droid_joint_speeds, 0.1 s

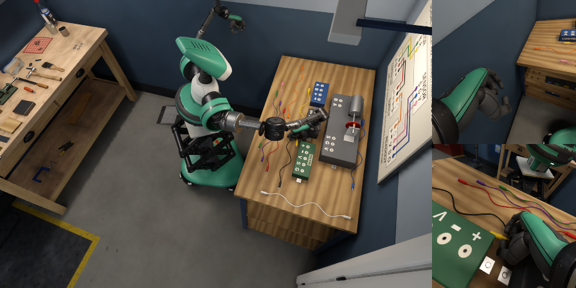R joints 117 46 -130 67 126 -107 -127, 457 -385 -4, -19 -31 -93, -84 55 -1, 8, tips 18 30 106, 18 63 106, 6 43 74, -10 40 66, -21 39 60. L joints 23 65 35 116 85 -103 29, 421 393 218, 0 -34 -94, -100 -8 3, 9, tips 17 -30 106, 18 -64 108, 6 -43 74, -10 -40 66, -22 -39 60. Torso joints 182. Base. Camera -96 -999 1347, 7 50 -86, 94 -33 -11

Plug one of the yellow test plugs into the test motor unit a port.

[0.02, 0.00, 0.01, 0.01, 0.00, -0.02, 0.01, 0.96, -0.001, 0.019, -0.001, 0.008, -0.030, -0.009, 0.000, 0.000, 0.000, 0.000, 0.000, 0.000, 0.000, 0.000, 0.000, 0.01, 0.01, -0.01, 0.00, 0.00, 0.00, 0.00, 0.90, 0.000, 0.000, 0.000, 0.000, 0.000, 0.000, 0.000, 0.000, 0.000, 0.000, 0.000, 0.000, 0.000, 0.000, 0.000, -0.001, 0.000, 0.000, 0.00]
